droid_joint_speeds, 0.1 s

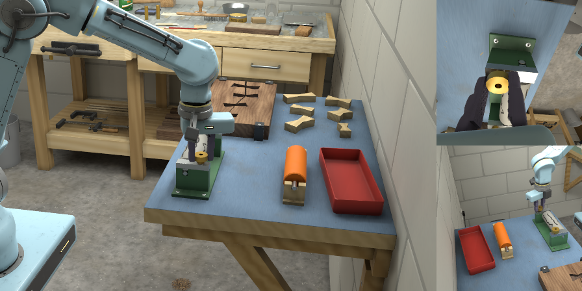R joints 3 18 23 101 -29 74 -108, 500 117 90, 0 -1 -100, -94 -33 1, 27. Torso joints 370. Camera 683 -867 571, -12 90 -42, 99 15 3

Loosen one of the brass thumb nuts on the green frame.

[0.30, 0.06, 0.33, -0.04, -0.14, 0.02, -1.86, 1.00, 0.000]
